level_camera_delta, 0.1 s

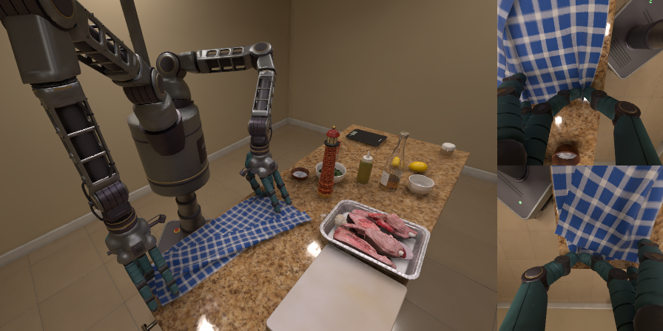R -409 740 511, -1 100 1, 70 1 -71, 0, tips 0 -20 232, 37 137 227, 0 9 234, -37 131 229. L 17 741 916, 0 100 1, -70 -1 71, 0, tips 0 21 231, 37 -131 230, 0 -6 232, -37 -137 227. Camera 1679, -3 53 84, 100 6 0

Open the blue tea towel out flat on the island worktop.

R502505498499500499500t500519492i500500499m500474488r500493503 L501504499499500499500t500484494i500503501m500521490r500494496
